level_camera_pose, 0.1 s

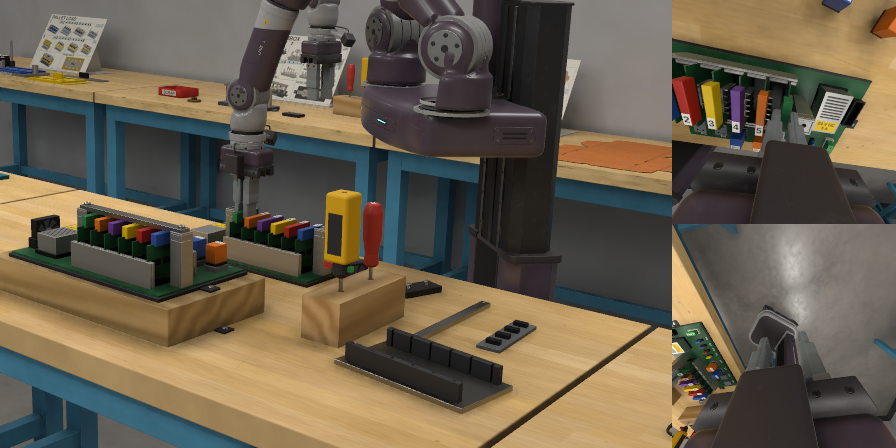R -26 287 2373, 0 100 0, 60 0 80, 40. L -156 459 1914, -1 100 -1, -81 0 59, 11. Base. Camera 1415, 1 24 97, 100 -4 0
R494572843500600500560500580040 L461615729499600499419500559011 B500500500

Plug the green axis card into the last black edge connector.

L461617728499600500419500559000
